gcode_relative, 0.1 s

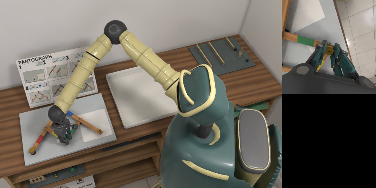R 720 -125 67, 0 0 -100, 18 98 1, 22. Base. Camera 193 640 1497, 10 -62 -78, -99 -17 1

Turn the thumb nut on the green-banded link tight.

G91 G1 X0.0 Y0.0 Z0.0 A0.1 B0.0 C-10.8 S13.6
